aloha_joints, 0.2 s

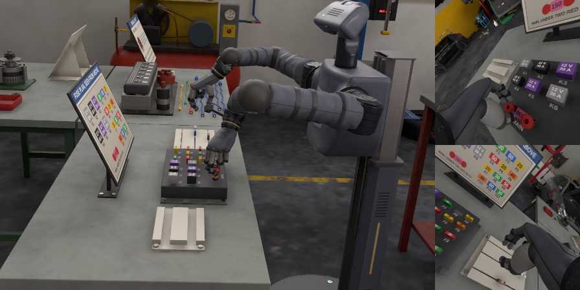R joints 96 78 -86 126 -113 74 -125, 480 -319 983, 0 0 -100, 100 -7 0, 23, tips 14 28 124, 24 66 125, 6 65 125, -10 40 66, -22 39 60. L joints 102 11 -110 109 76 -102 150, 462 54 887, 1 1 -100, -59 -81 -1, 22, tips 15 -28 124, 24 -63 125, 6 -67 125, -10 -43 56, -22 -42 51. Torso joints 629. Base. Camera 657 1615 1554, -12 -93 -35, -99 11 5
[1.773, 0.189, -1.927, 1.900, 1.333, -1.781, 2.622, 0.23, 0.015, -0.028, 0.124, 0.024, -0.063, 0.125, 0.006, -0.067, 0.125, -0.010, -0.043, 0.056, -0.022, -0.042, 0.051, 1.669, 1.367, -1.506, 2.204, -1.975, 1.297, -2.182, 0.24, 0.014, 0.028, 0.124, 0.024, 0.066, 0.125, 0.006, 0.065, 0.125, -0.010, 0.040, 0.066, -0.022, 0.039, 0.060, 0.629, 0.000, 0.000, 0.000]

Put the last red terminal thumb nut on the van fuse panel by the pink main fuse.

[1.772, 0.193, -1.922, 1.898, 1.337, -1.776, 2.616, 0.31, 0.015, -0.025, 0.124, 0.024, -0.069, 0.125, 0.006, -0.069, 0.125, -0.010, -0.041, 0.060, -0.022, -0.040, 0.053, 1.669, 1.368, -1.506, 2.203, -1.975, 1.295, -2.184, 0.23, 0.015, 0.028, 0.124, 0.024, 0.066, 0.125, 0.006, 0.065, 0.125, -0.010, 0.040, 0.066, -0.022, 0.039, 0.059, 0.629, 0.000, 0.000, 0.000]
